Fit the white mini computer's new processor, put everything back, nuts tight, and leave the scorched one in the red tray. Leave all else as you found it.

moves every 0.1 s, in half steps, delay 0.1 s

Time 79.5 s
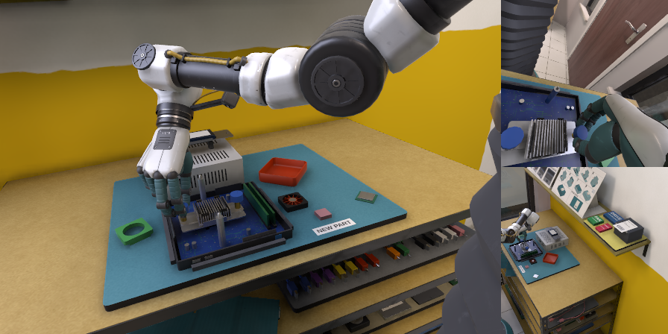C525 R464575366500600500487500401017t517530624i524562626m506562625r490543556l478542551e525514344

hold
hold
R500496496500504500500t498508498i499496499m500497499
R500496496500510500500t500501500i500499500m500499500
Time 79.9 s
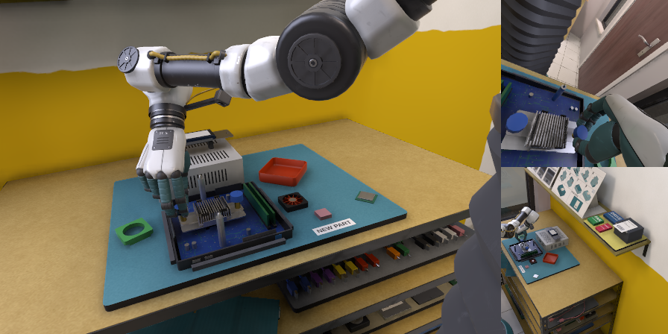C525 R464575366500600500498500400017t517530624i524562626m506562625r490543556l478542551e521511343

R500496496500522500500t500498500i500502500m500502500
R499496498500538500500t500496500i500504500m500504500
R501498497499564498500t499495500i499506500m500506500r500499502l500499501
R503496498499586498500t498496500i499506500r500498504l500499504
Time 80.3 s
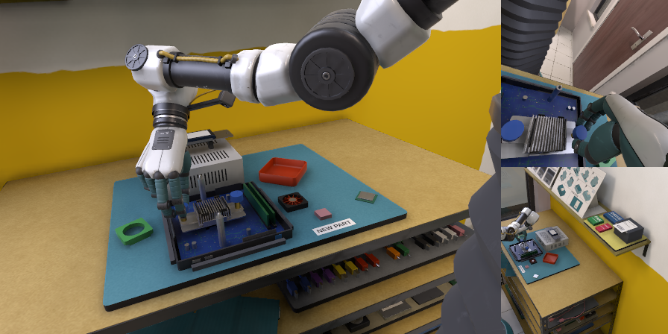C525 R463575366500600500484500401022t517527625i525565626m506564625r490543556l478542551e526515344

R505496497500602500500t498499500i499503500m500502500r500496505l500499503
R504496495500608500500i500500499r500498506l501499505
R503496496500610500500r500500504
R500496496500612500500i500499500r500501503l500500503
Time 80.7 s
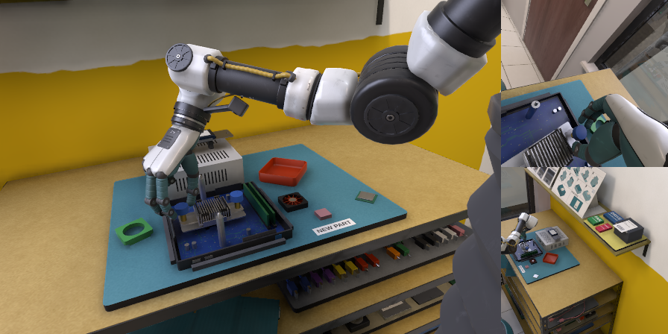C525 R463575366501600501428501431030t515524625i524570626m506569625r490540561l478540555e546527344

R500498496501612502500r500500502l500500502
R501498497501612502500r500500502
R502498499501612502500r500500502
R500498500502612499500l501500501
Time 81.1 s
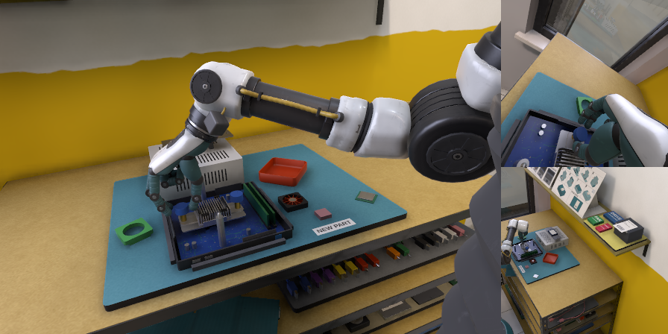C525 R463575365501600500400501500029t515525625i524569626m506569625r490540565l478540558e558536333

R499500498502612499500
R499498498502612499500l500499501
R501500497502612499500
R501500497501614497500
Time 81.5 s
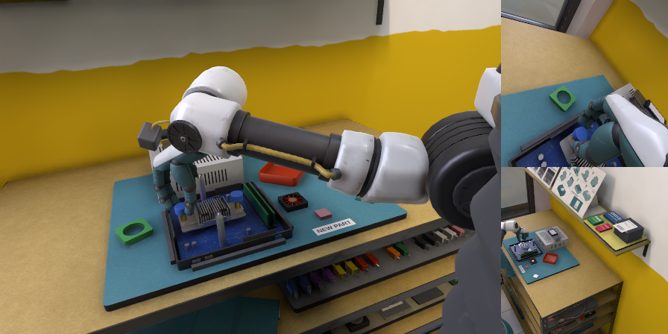C525 R463574366499600499428500569029t515525625i524569626m506569625r490541566l479540559e553540315

R499498498501614497500
R499496498501612497500
R501498497501612497500
R501496497501612497500
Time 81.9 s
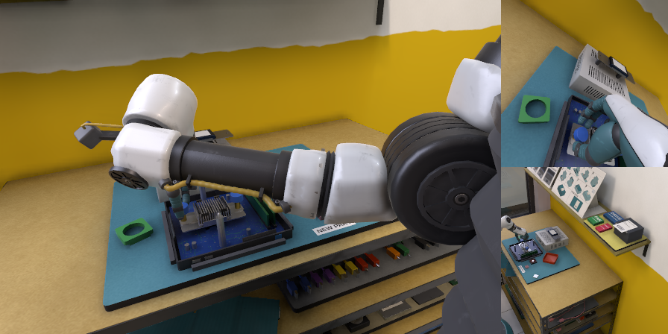C525 R463575366499600499496501600029t515525625i524569626m506569625r490540566l478539560e538535309

R501496497501612497500
R503494498501610497500
R505494497501578497500
R505492497501538497500m500501500
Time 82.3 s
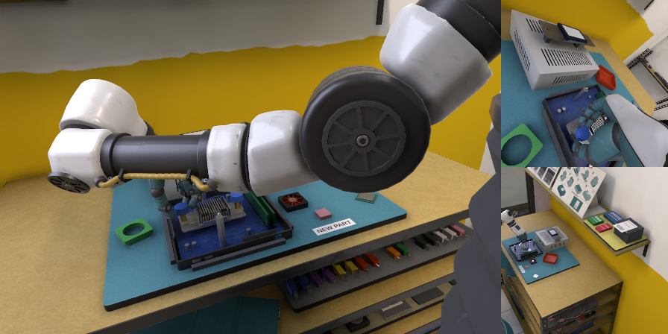C525 R463575366499600500566500575028t515525625i524569626m506568625r490540566l478539560e520522314

R504496495
hold
hold
hold
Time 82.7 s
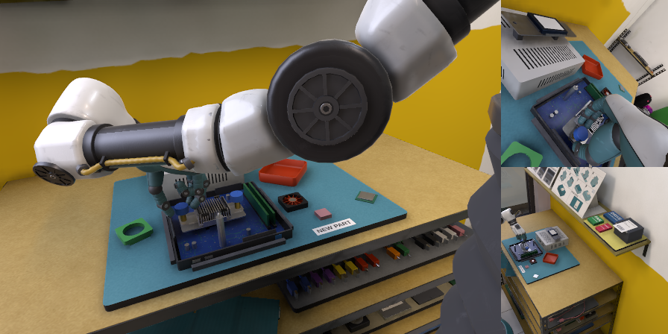C525 R464575366501600500578499563028t515525625i524569626m506568625r490540566l478539560e516518315

Rt500505500i500496500m500497501
Rt500506500i500495500m500496501
Rt500506500i500494500m500495500
Rt500501500i500494500m500494500
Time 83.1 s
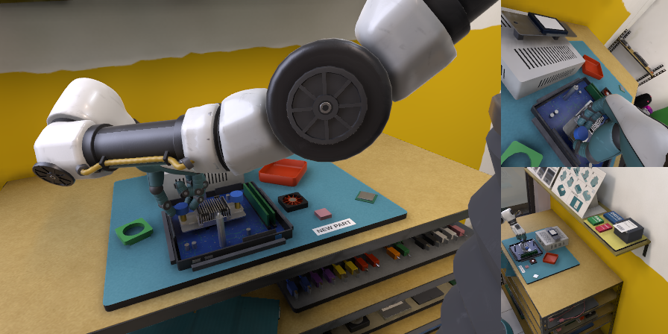C525 R463575366501600500578499563021t515528625i524565626m506565626r490540566l478539560e516518316

R502496499i500494500m500499500
Rt500506498i500498499m500498499
Rt501513496i499497498m500496497r500500498l501501498
Rt501515496i499497498m500495497r500500497
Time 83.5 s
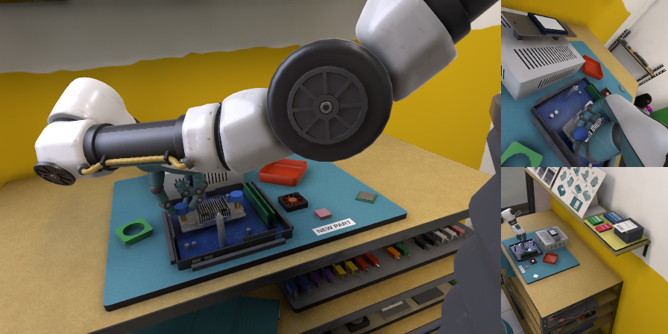C525 R464575366501600500578499563019t515528625i524562626m507563626r490540566l478539560e516518316

R501496497500496500500t501513497r500500497l501501497
R502496499498464501500t501511497r500500497
R502496499498422501500t501511497i499495498r500500497l500500498
R502496499501392502500t501512497i499494499m499494498r500500497l500500498
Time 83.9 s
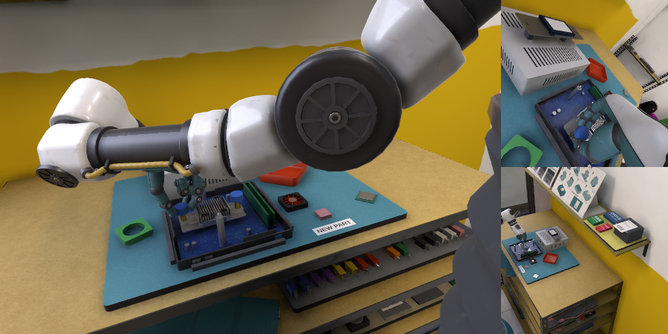C525 R463575366501600499568500574018t515530624i524562625m507564625r490541562l479540556e518520315

R502496499503382501500t502514496m499493498r500500497l500500498
R502496499503382501500t502515496i499493498l500501498
R500496500500384500500t501516496r500501497l500501498
R500496500500382500500l500501498
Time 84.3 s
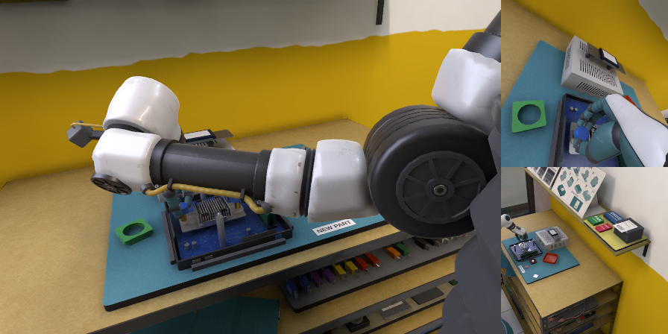C525 R463575365500600500495500600017t516530625i524562625m506563625r490540559l479541554e536534309

R500496500500382500500i499494498l500501498
R500496500501382502500r500501499
R500496500501382502500
R500496500500380500500
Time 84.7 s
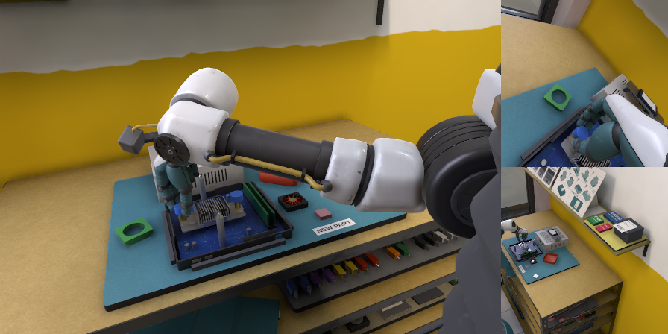C525 R463575365501600500425500566017t516530625i524561625m506562625r490542557l478542551e551539314

R498498501498382501500t500516495r499501499
R497498499498382501500
R497496499498382501500
R497496499497382499500
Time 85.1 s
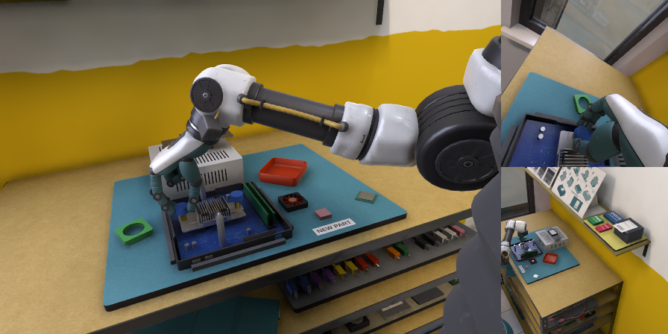C525 R464575365500600501400501491017t516530625i524562625m506562625r490543556l478542551e558537332

R499498498497384499500
R499498498497382499500
R499498498497384499500
R499496498497392499500t499515495
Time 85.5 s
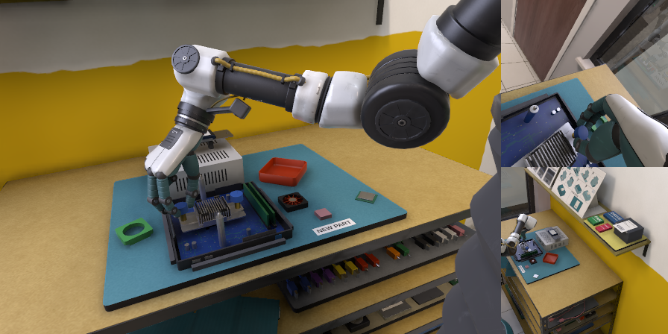C525 R464575366500600501437501423017t516531624i524562625m506563625r490543556l478542551e546528344

R498498497497406499500
R500496496498418497500
R500492496498450497500
R502488495499484498500t498513496i499492498m500492497
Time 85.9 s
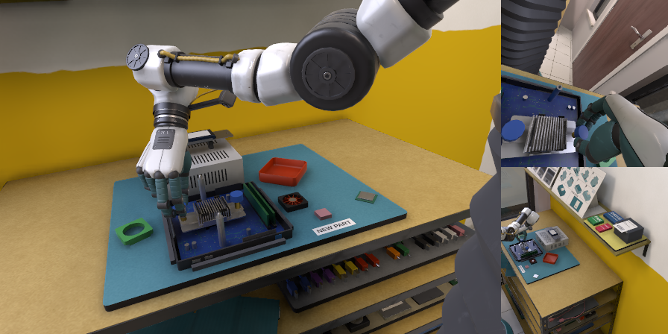C525 R463575366500600500493500400017t515531624i524563625m506564626r490543556l478542551e525514344

R503484496500504500500
R504482495500510500500
hold
hold
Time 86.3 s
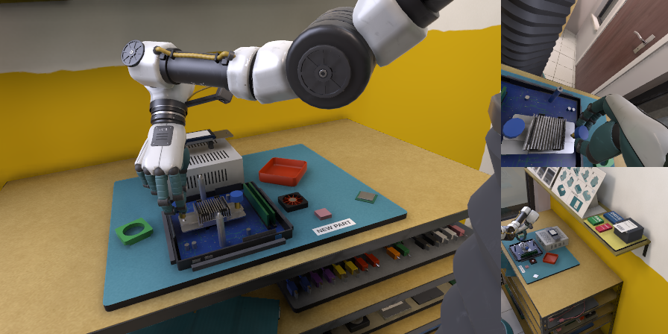C525 R463573365500600500492500400017t514531624i524562625m506564626r490543556l478542551e524513344

Rt502514496
hold
hold
hold
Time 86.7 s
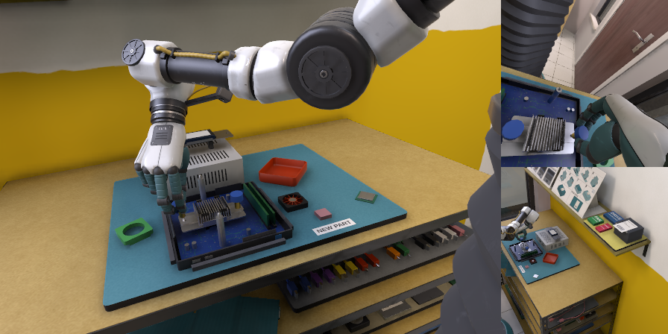C525 R463573365500600500492500400017t514531624i524562625m506564626r490543556l478542551e524514344

hold
R505496497
hold
hold
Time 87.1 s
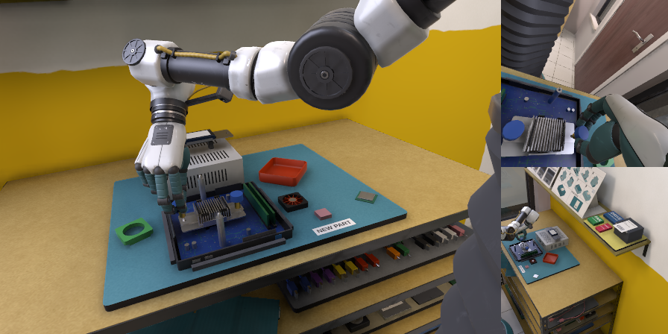C525 R464573365500600500492500400017t514531624i524562625m506564626r490543556l478542551e525514344

hold
R503490496
R502482495
R498470488500504500500
R490464478500510500500t503514496m500491496
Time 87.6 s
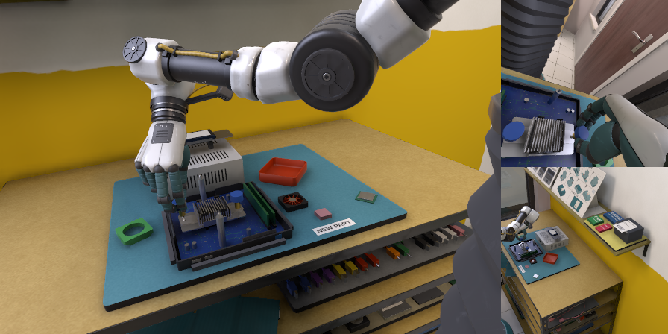C525 R464571365500600500492500400017t514531624i524562625m506564626r490543556l478542551e525514344

R475474456500520500500
R465494435500530500500
R459522422500536500500
R457540423500536500500
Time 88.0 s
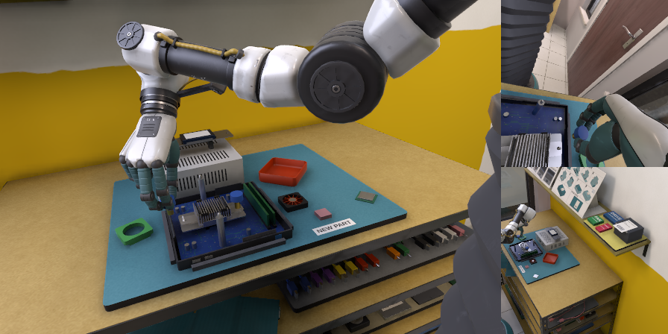C525 R459567358500600500479500402017t515531624i524562625m507563625r490543556l478542551e527518341

R463550434500530500500
R473548448500524500500
R485536469501514502500
R495522487
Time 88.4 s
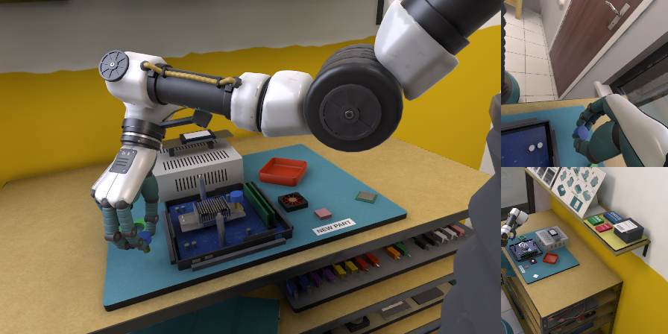C525 R452577345501600500459500409017t515531624i524562625m507563625r490543556l478542551e527523331

R501512497
R502510499
hold
Ri498492497m499492497
